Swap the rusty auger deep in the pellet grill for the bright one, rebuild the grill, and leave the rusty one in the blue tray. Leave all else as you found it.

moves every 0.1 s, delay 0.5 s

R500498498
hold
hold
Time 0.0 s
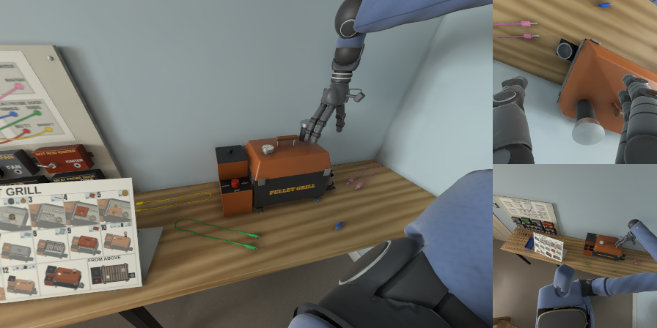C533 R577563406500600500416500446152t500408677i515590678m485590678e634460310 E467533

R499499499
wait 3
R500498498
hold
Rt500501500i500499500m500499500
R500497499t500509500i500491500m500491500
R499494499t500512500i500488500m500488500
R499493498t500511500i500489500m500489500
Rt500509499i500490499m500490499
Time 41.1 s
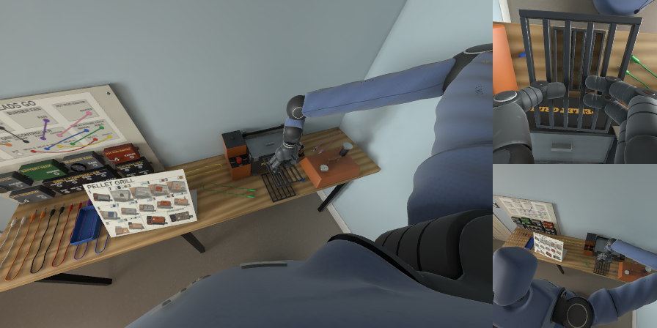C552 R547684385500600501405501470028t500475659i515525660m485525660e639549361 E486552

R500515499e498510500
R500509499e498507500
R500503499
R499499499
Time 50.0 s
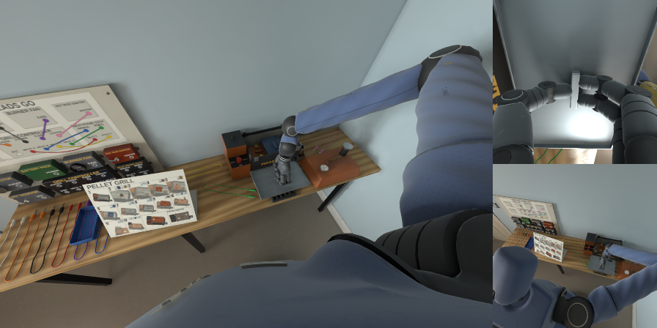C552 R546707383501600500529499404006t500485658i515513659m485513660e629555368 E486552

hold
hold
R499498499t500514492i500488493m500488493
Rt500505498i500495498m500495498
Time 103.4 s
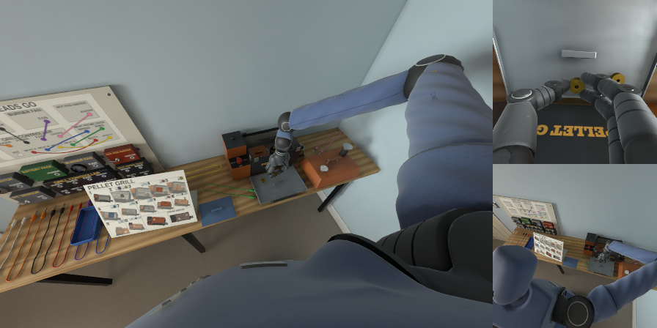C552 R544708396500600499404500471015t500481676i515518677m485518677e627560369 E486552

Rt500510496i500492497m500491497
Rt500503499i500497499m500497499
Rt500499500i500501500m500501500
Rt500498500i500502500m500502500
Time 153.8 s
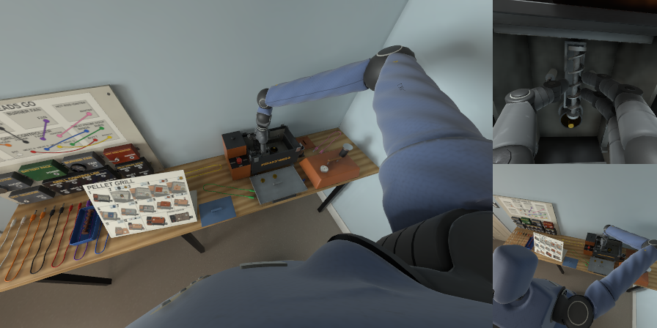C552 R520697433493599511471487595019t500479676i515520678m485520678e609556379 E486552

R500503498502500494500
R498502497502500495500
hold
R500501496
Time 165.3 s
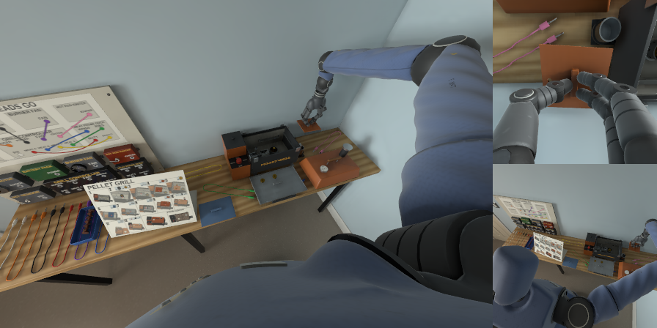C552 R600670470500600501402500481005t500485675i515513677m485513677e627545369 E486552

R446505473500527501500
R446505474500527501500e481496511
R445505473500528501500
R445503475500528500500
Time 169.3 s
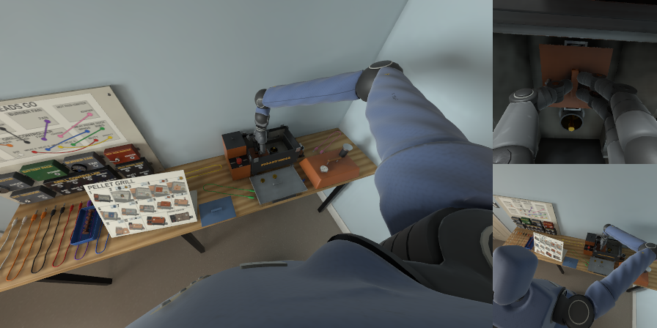C552 R520699434500600501471499596006t500485675i515513677m485513677e602564381 E486552

Rt500499500i500501500m500501500
Rt500498500i500502500m500502500
Rt500497500i500503500m500503500
R499499499t500497500i500504500m500504500
Rt500497500
Rt500497500
hold
Rt500498500
R499497498t500496500i500506500m500505500
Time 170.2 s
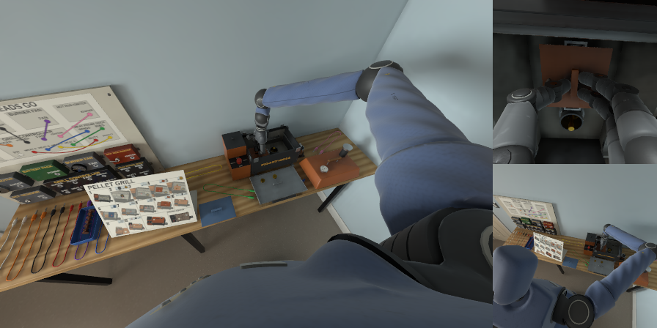C552 R520699434500600501471499596012t500481675i515516677m485516677e602564381 E486552

R499481498t500493501i500511500m500511500
R500462498m500509500
R501448493t500496501i500506500e509474499
R501444486500499499500i500502501e511471497
R501456483499490499500e510476497
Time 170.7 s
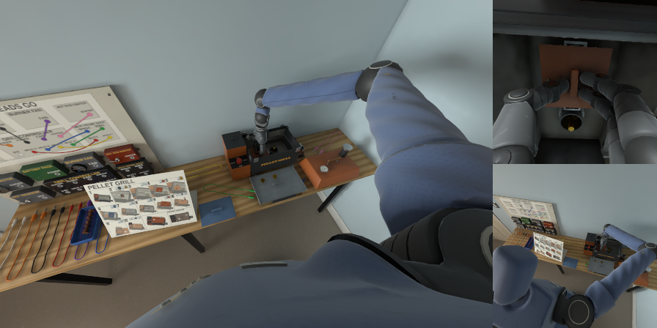C552 R520698434500600501471499596017t500478675i515518677m485518677e602564382 E486552

R501474482499479499500
R501487480499473499500
R502492477499471499500
R503495472499471500500
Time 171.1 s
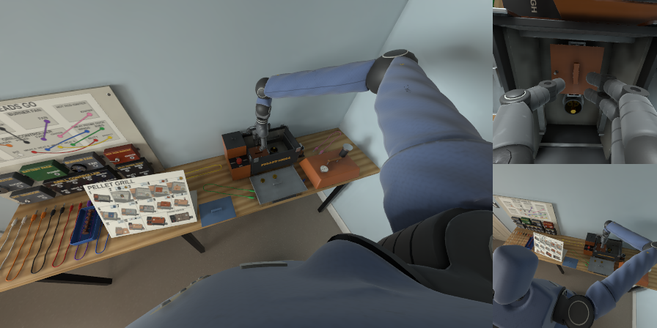C552 R520679431500600502470498595033t500472676i515528678m485527678e607553380 E486552

R503497470499472500500e509495495
R502497469499471500500e507492496
R502497469499471500500
R502498469499472499500
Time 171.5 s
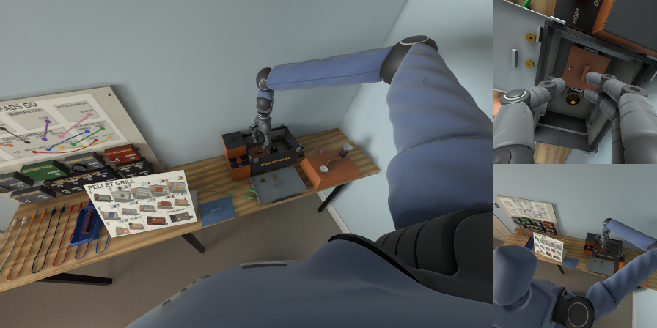C552 R521671423501600502437499578034t500472676i515528678m485528678e611547378 E486552

R503500469500472499500
R502499471500471500500
R503501472499471500500e509498495
R502506476499472500500e505499497
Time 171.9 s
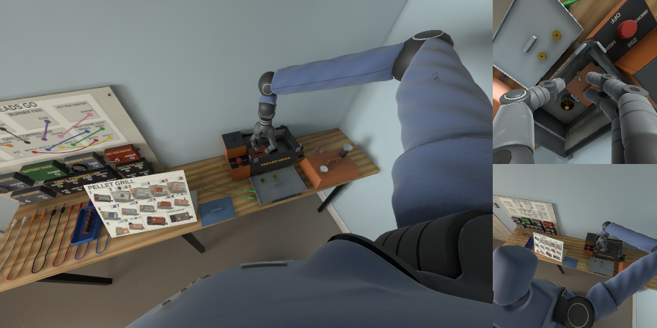C552 R522671410500600501410499543034t500472676i515528678m485528678e616545376 E486552

R501512479499473500500e501505499
R501527482499481500500e500514501
R500543483500490500500
R500549488500496500500
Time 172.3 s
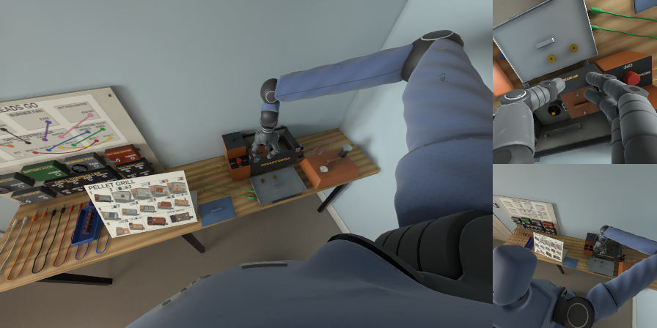C552 R523671398500600501400500501034t500472676i515528678m485528678e619543374 E486552

R500547494
R499538497e496523502
R499529498e494517502
R499515499
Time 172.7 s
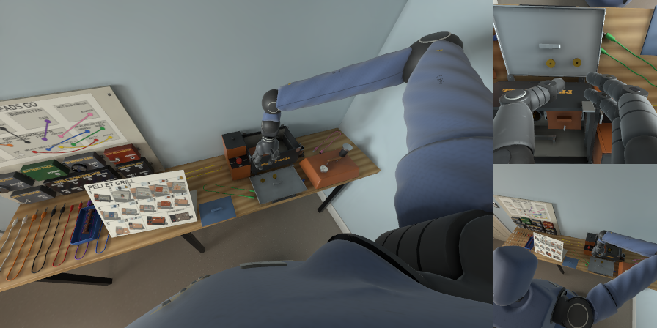C552 R524684390500600500404500471034t500472676i515528678m485528678e618549375 E486552

hold
hold
hold
hold
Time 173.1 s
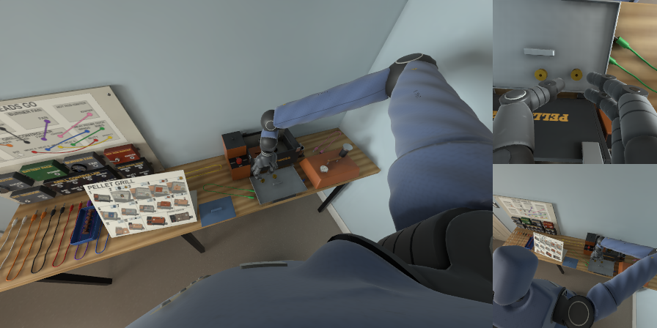C552 R524700388500600500404500470034t500472676i515528678m485528678e616557376 E486552

hold
R498499499
hold
hold
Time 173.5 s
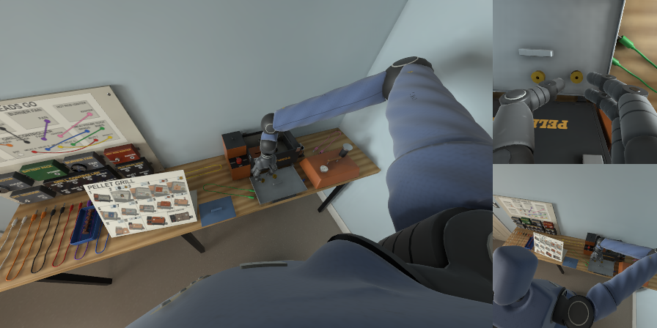C552 R524702389500600500404500471034t500472676i515528678m485528678e615559376 E486552

hold
R499510497
R499521497500501500500
R500521498
R500515499
R499507498
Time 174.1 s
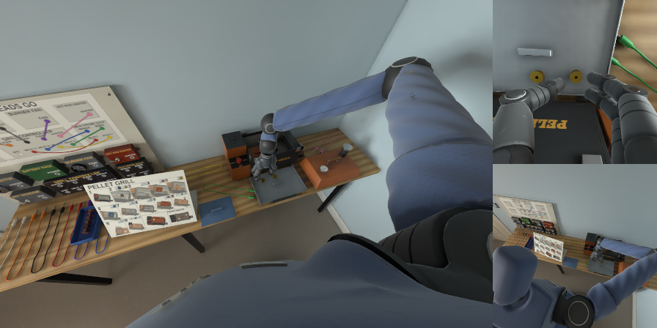C552 R524702389500600500404500471034t500472676i515528678m485528678e615559376 E486552

hold
R499499499
Rt500503501i500496500m500497501
Rt500504500i500495500m500496500
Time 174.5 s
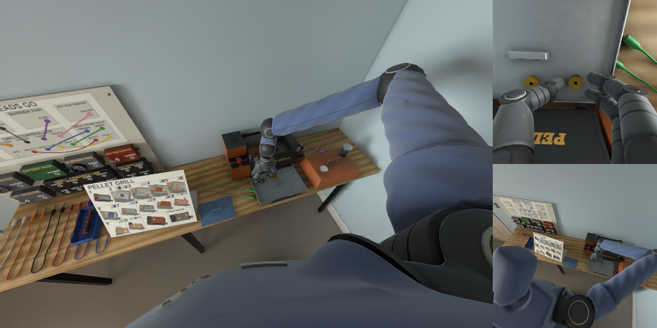C552 R524710388500600500404500472034t500472676i515528678m485528678e614565376 E486552

Rt500504500i500495500
Rt500505500i500495500m500495500
Rt500505500i500495500m500495500
Rt500505500i500495500
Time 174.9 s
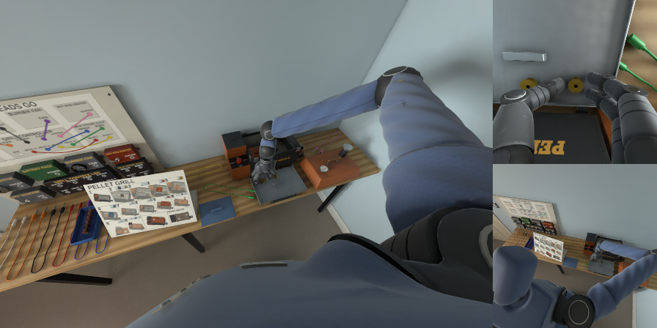C552 R524712388500600500404500471033t500472676i515527678m485528678e614566376 E486552

Rt500505500i500495500m500495500
Rt500500499i500499500m500495500
Rt500499500m500499500
Rt500506498i500495498m500497499
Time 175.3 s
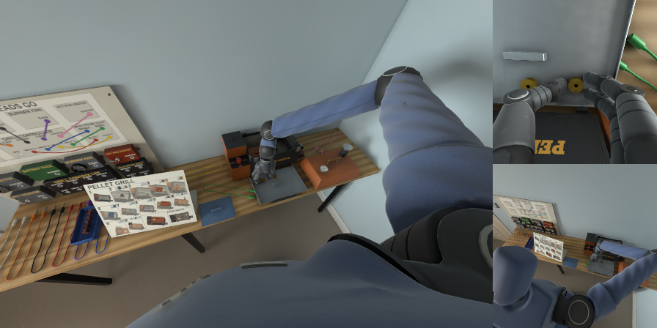C552 R524712388500600500404500471023t500476677i515522678m485523678e613566376 E486552

Rt500512496i500492497m500495497
Rt500516494i500489496m500491496
hold
Rt500513495
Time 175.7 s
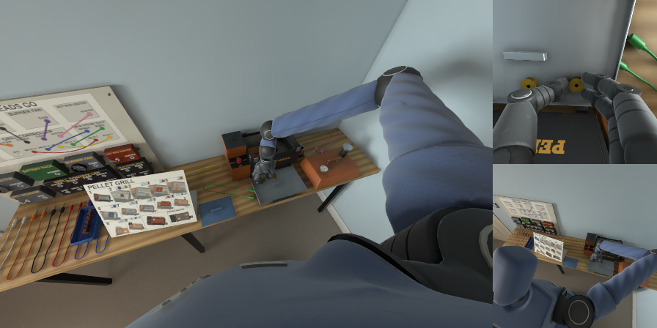C552 R524711388500600500404500471018t500478677i515519679m485519678e613566377 E486552

Rm500491497
Ri500489496
hold
R499498499
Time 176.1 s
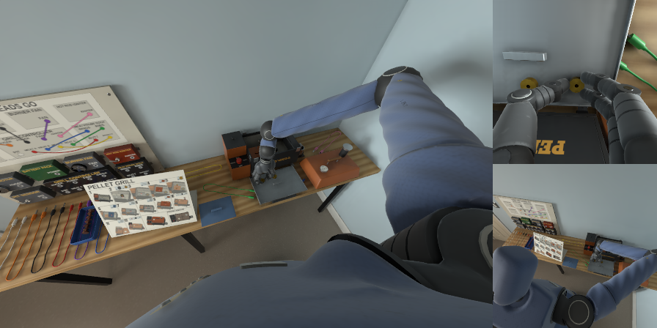C552 R524712388500600500404500471016t500480676i515518678m485519678e613566376 E486552

R499491499e500495500
R500481499e504488499
R500465499e507479498
R500451499e511473496
R501442500e513468495
R501438503500499499500
R504443512499493499500
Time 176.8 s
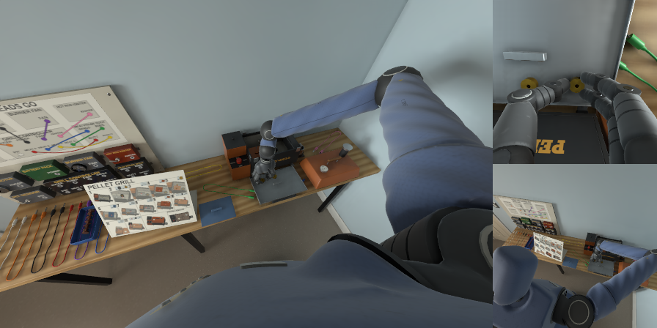C552 R524711388500600500404500472015t500481676i515518678m485518677e613565376 E486552

R505450526499488499500e507469495
R501468541499487499500e497478501
R495483555500489499500e483489508
R492502558500491499500e477500512
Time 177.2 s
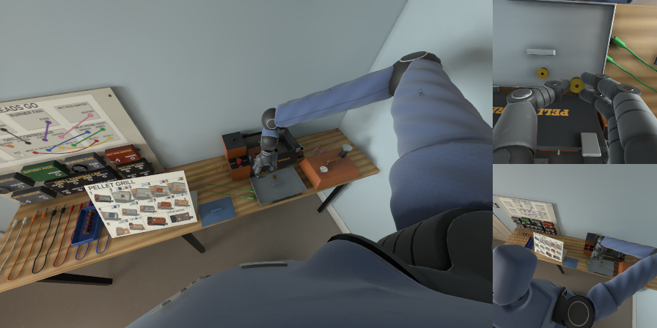C552 R524692388499600501404500471015t500481676i515518678m485518677e618553375 E486552

R491518552500492500500e476509513
R494533535501495500500e477519512
R497542517e483525509
R499539505
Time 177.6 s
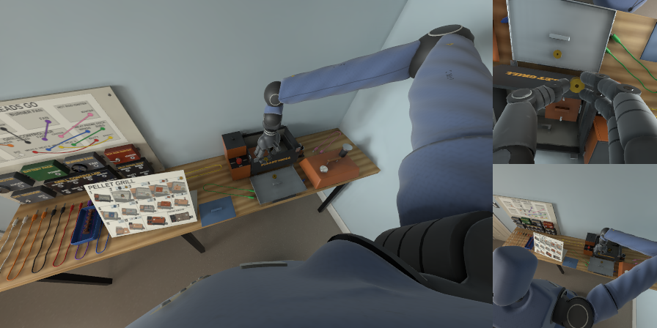C552 R525671403500600500410500456015t500481676i515518678m485518677e617540375 E486552

R499529500
R500516498
hold
R499499498
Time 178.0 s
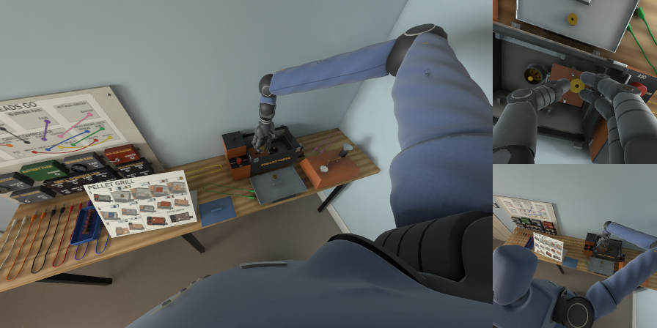C552 R523681422500600499415500448015t500481676i515518678m485518677e608546379 E486552

hold
hold
hold
R500500499
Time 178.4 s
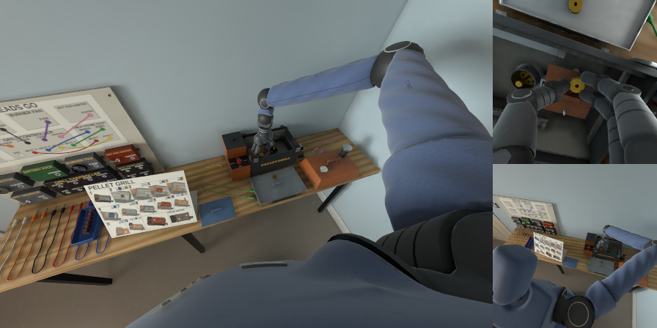C552 R523693423500600500415500448015t500481676i515518678m485518677e606552380 E486552

R501502500500499500500
R501503500
R500502499
R499502498
R499503498
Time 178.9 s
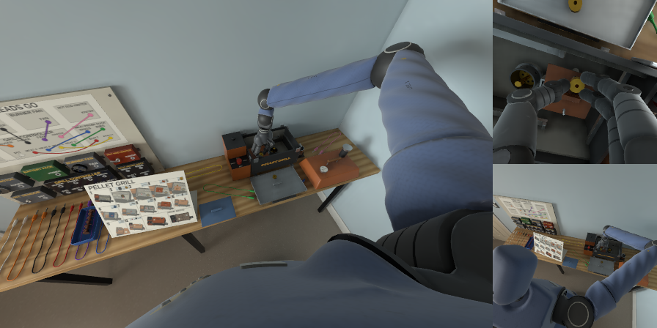C552 R523693423500600500415500448015t500481676i515518678m485518677e606552380 E486552

R499503499
R499503499
R499504499
R499504499
